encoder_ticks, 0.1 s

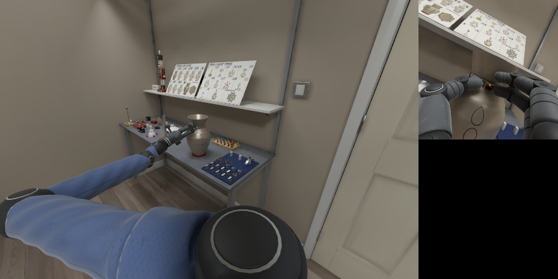R joints 82 -3 99 99 -21 21 -17, 490 -990 968, -42 -87 27, -79 49 37, 21, tips 0 -22 159, 15 20 160, -15 21 160. Torso joints 431. Base. Head -72 22. Camera 85 -94 1284, 28 -88 -38, -95 -31 0
2976,2019,3177,3179,1805,2283,1849,21,0,-22,159,15,20,160,-15,21,160,431,0,0,2048,1227,2302

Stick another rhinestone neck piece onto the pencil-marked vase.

2974,2017,3178,3180,1805,2285,1851,21,0,-23,159,15,20,160,-15,21,160,431,0,0,2048,1228,2302
